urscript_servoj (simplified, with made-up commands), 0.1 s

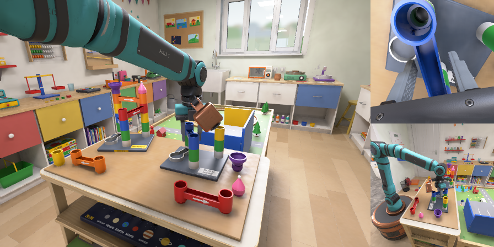R joints -17 6 103 0 71 143, 676 191 867, 0 0 -100, 81 -58 0, 46. Camera 221 -291 1151, 63 71 -33, 75 -67 -2
servoj([-0.2999, 0.1055, 1.7918, 0.0042, 1.2420, 2.4892])
rq_move(149)

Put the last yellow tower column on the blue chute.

servoj([-0.3001, 0.1026, 1.7833, 0.0050, 1.2523, 2.4892])
